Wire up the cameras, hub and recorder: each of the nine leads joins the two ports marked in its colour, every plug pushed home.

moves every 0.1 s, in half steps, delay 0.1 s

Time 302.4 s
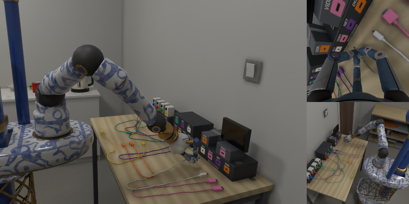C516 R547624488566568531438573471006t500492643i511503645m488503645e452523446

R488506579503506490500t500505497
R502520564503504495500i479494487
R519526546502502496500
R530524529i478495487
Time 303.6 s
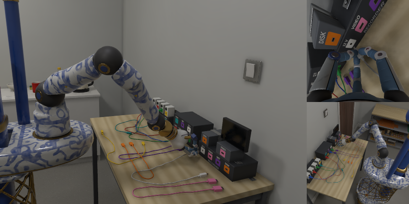C516 R552629509571563531442578475005t500492643i511504645m488503645e464525461

Ri478496487m521496488
hold
hold
R505498503t500503499m522496488
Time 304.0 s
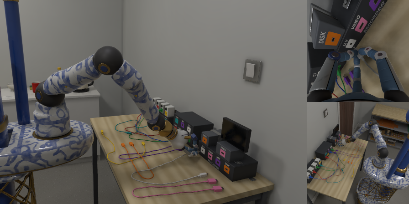C516 R552629509571563531442578475005t500492643i511504645m488504645e464525461

R510496503499498502500
R512498504
R512496504m522496487
R512498504
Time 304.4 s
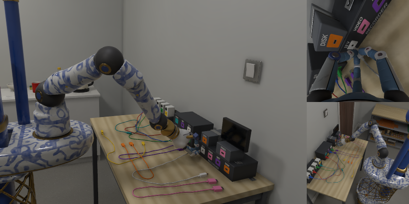C516 R554628510571564531442577474006t500492643i511504645m488504645e465525462

R512498504
R510500503t500502499
R509498505
R512498504m522496487
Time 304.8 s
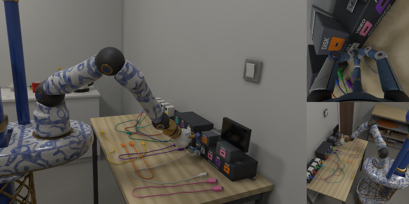C516 R556628511570564531441577474005t500492643i511504645m488504645e466526463

R512500504
R512500504i477495487
hold
hold
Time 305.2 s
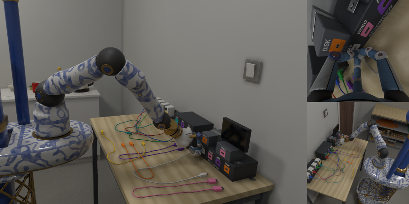C516 R557628511570564531441577474005t500493643i511506645m488505645e466526464

R510500503t500503499i473491482m527492482
R513500505t500508496i468488475m532489476
R515500506i467487474m533488475
R517500507t500507496
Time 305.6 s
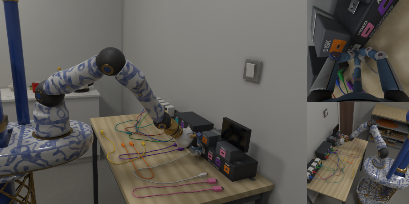C516 R557628511570564531441577474004t500495642i511506645m489505644e467526464

Ri468488476m531489477
R515502506t500513491i473485479m527485480
hold
Rt500512491
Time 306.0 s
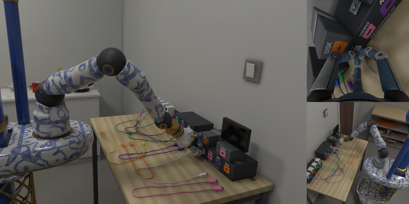C516 R558628511570564531441577474004t500495642i511505645m488505644e467527464

R509502505500500500500t500509494i478488486m522489486
R504500502t500503498i492496496m508496496
R499500502t500499500i500501500m500501500
R499500502t500498501i501501500m499501500
Rt500498501i501501500m499501500
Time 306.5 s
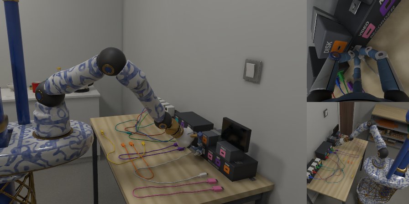C516 R558628511570564531441577474006t500494642i513506645m487505645e467526464

R498502499t500497501i501501500m499501500
Rt500492501i504503500m495503500
R496500498t500487503i505505500m494505501
R494498499t500487503
R488492496t500492503i503502501m498503501e495488502
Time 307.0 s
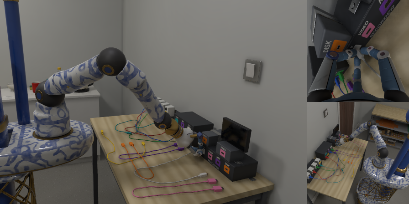C516 R558628511570564531441577474017t500487643i516508645m483508645e467526464

R484486492i501501501
R478476491
R475468492
R476468499
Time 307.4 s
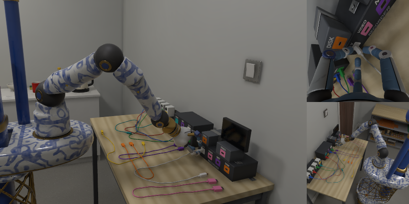C516 R554625510570564531441577474027t500479646i519511646m481511646e464523463

R475474509499498502500t500498500i502501500m498501500
R458474523497494505500
R439472534496492507500t500498500
R430488538498492508500
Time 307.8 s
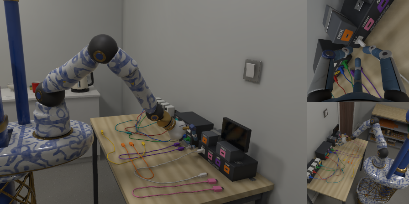C516 R547619512569565532441576472030t500477646i520512646m480511646e459515464

R431512536498492508500
R445530532497492505500
R456540524497494505500e516508517
R472534515
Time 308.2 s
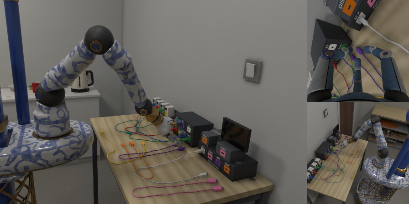C516 R533620520564569534439572467032t500476646i521512646m479512646e456510468

R484522510499498502500
R491510504
hold
R500500500
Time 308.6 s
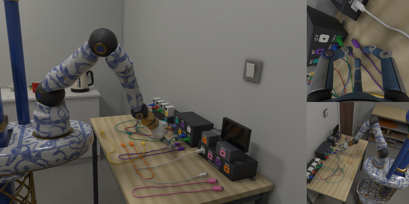C516 R528625522562570535438571466032t500476646i521512646m479512646e459511470

hold
R504500502
R515504510
R527512518500502500500
R537520528
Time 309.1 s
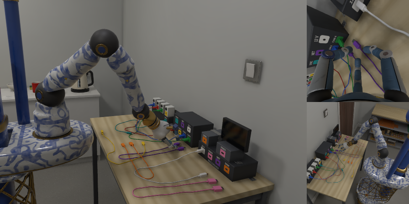C516 R530626523562571535438571466032t500476646i521512646m479512646e460512471

R544524532500504500500
R533528524
R513528509
R504520502
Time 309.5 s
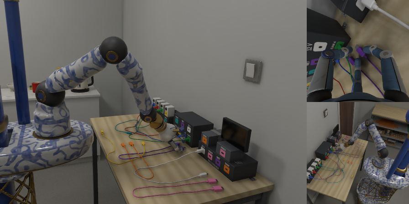C516 R538632529562571533437571467032t500476646i521512646m479512646e466518477

R502510501
Rm500501501
R500504500
hold
Ri500502501
Rm499503501
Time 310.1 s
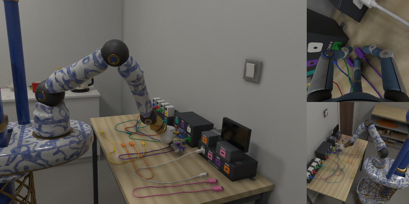C516 R538634529563571533438571467030t500476646i520510646m480510646e468520477

R500506500i500503501m499504501
R500508500500498500500t500502500i498501501m501502501
R500508500t500508500i494498501m507499501
R500508500t500502500i499501500m501502500
R500508500t500506498i492498497m509498497
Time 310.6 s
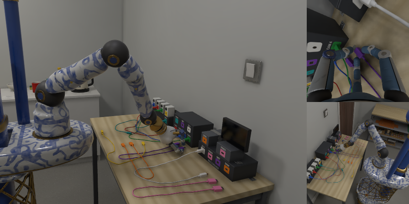C516 R538634529562570534438571467021t500481646i517507646m483507646e468521476

R500508500t500512495i484494493m515494493
Rt500516493i480491490m520492490
hold
Rt500508496
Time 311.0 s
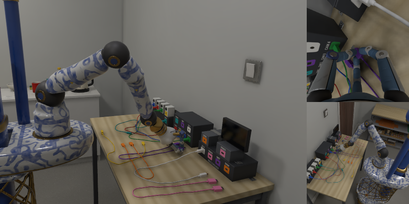C516 R538635529562570534438571467010t500489643i513504644m487503644e468522476

Ri482494490
R500498500m517495491
R500492500
R500478500
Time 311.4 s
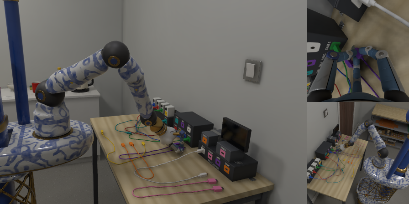C516 R538635529562570534438571467009t500490643i513504644m487503644e468522476

R497464501t500505497m518495490
R497462501
R500470500
R501482498i481495490
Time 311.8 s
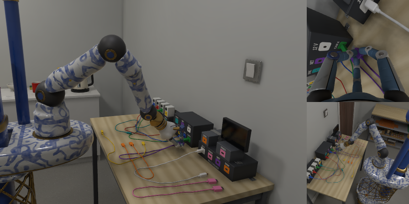C516 R538627529562571534438571466009t500491642i513504644m487503644e464515476

Rt500504498
Rm519495490
Ri481495489
R501498498
R504492488m519496490
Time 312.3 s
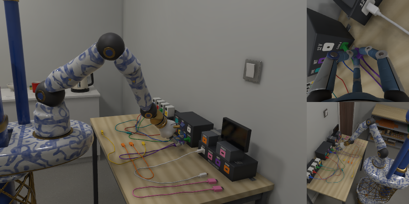C516 R538627529562571534438571466009t500491643i513504644m487503644e464515476

R506486476501502498500i480496489
R512476455502504496500e480490469
R519470433502504496500e473492452
R524474411502504496500e469504430
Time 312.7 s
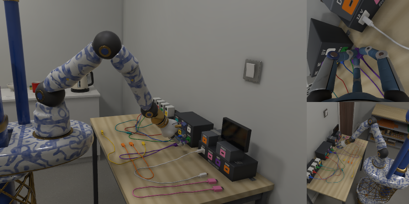C516 R540623521564569533438572468009t500491642i513504644m487504644e461513472

R530482396503504495500e468518414
R532492388504504493500t500503499m520496490e469536405
R532502386504504493500m520496489e469548405
R530514394504506493500i480496489
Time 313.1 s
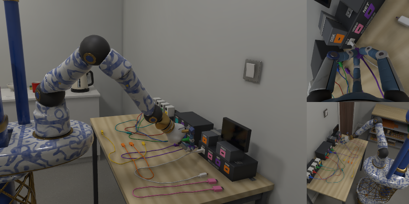C516 R547619498568566532441575472009t500491643i513504644m487504644e455517455

R532522408503506495500
R534528439502502496500m521497489
R538532470502502496500i479496488
R539530494
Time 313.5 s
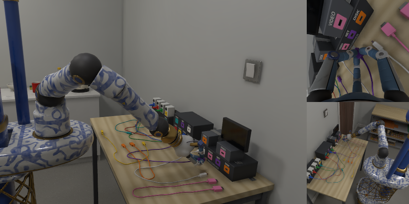C516 R555624481571563532442578475009t500491643i513505644m487504644e451530440

R536522510
R526512511
R516506508t500502499
R509500505m521497488
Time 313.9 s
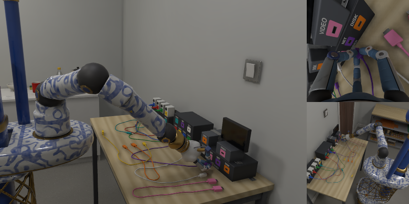C516 R561629482572562531442578476009t500491643i513505644m487504644e456537441

hold
R502498501
hold
Rt500501499
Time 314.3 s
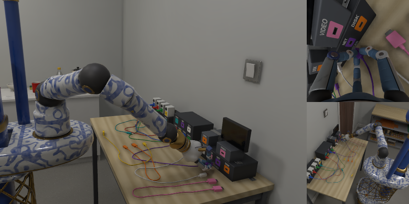C516 R562629483572562531443578476009t500491643i513505644m487504644e457537442

hold
hold
R504498500500498500500t500501500
R508498502m521498489
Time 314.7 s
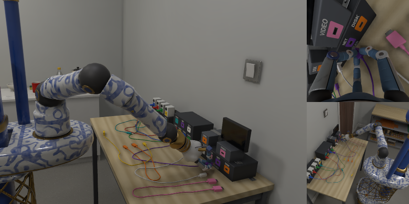C516 R562628483572562531443578476009t500490643i513505644m487504644e457537442

R510498503500498500500
R512498504498498499500
R513498505
R512500504i479497488
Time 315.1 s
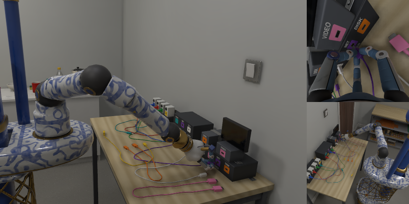C516 R565628483571562532443578474009t500490643i513505644m487504644e458539443

R510500503
R510498503
R511498506m522498488
R511498506t500500501
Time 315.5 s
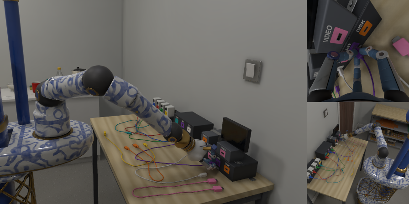C516 R567628484571563532443578474009t500491643i513505644m487505644e460539444

hold
R508500502501500498500
Rt500499500
hold
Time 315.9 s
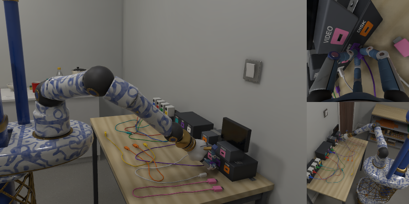C516 R567628484571562532443578474009t500491643i513507644m487506644e460540444

R507498504t500502498i474492483m526493483
R509498505t500508496i469489478m531489478
R512498506t500508496i468488477m532489477
R514498507m532489477
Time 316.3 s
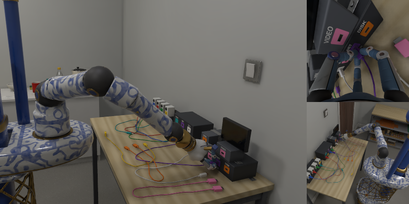C516 R568628484571562532443578474008t500493642i513506644m487505644e460540444

R514500507t500505497i469489477m532490477
R518500509t500504498i469489478m531490478
R520500510m531491478
R520500510t500511492i474485481m526486482
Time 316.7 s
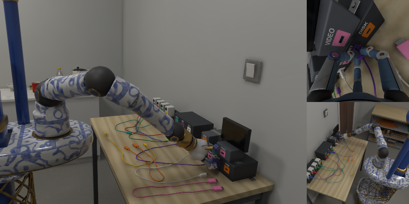C516 R569628485571563532443578474007t500494641i513507644m487506644e461540445

hold
hold
Rt500509494
Ri474487482
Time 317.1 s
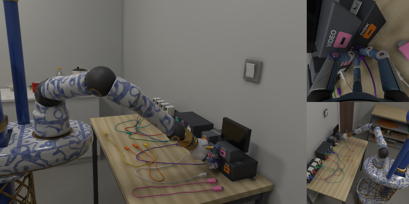C516 R570628485571562532443578474005t500496640i513506644m487504644e462540446

R510502507m526488482
R513502509
hold
hold
R506500505t500507496i478489486m522490486
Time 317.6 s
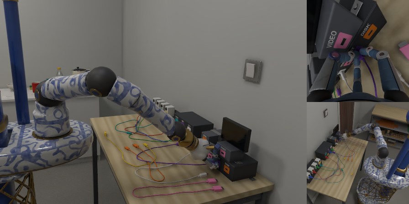C516 R570628485571562532443578474005t500496639i513506644m487505644e462540446

R499500502t500503499i491495496m509496496
R499500502t500500499i500501500m500501500
R499500502t500499499i501501500m499501500
Rt500498500i501501500m499501500
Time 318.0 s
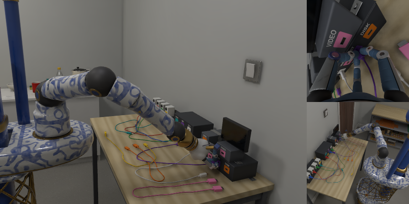C516 R570628485572562532443578474008t500495640i514506645m486505644e462540446

R499500502t500498500i501501499m499501499
R497500501t500496501i502502500m497502500
R495498497t500497500
R489494494i501502500m499501500
R483488493t500497501m499501500
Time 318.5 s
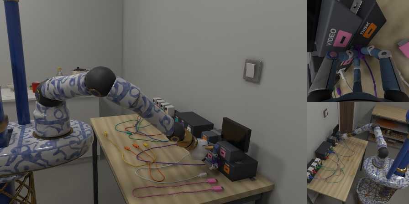C516 R569628485572562532443578474014t500491640i517508644m483507644e461540445

R478476491t500492504i501502501m498503501
R474468489t500489505i502502502m497503502
R473476483499500502500t500490505i503502502m497503502
R469490477499500506500t500493503m498502502
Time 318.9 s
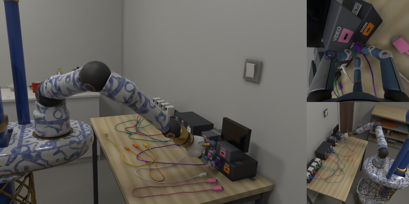C516 R564623483572562532444579474022t500484643i518510645m482509645e457535443

R453500460498500508500m499502501
R437504447497500510500t500498501
R434510445496500512500i501501500
R442516452496500512500t500499500
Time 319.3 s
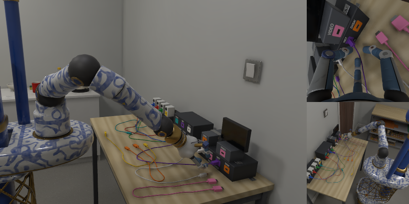C516 R554622475569566531440575473030t500477646i520511646m480511646e449530438

R459516467
R476512481498500504500
R490506493
hold
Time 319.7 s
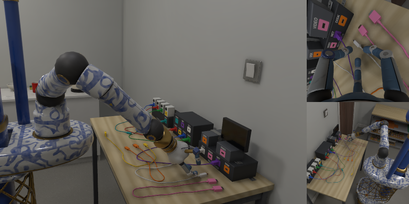C516 R545625467565570529436571472031t500477646i521512646m480512646e443529434

R500500500
hold
R502500501
R515504506500496500500
R531510514500494500500
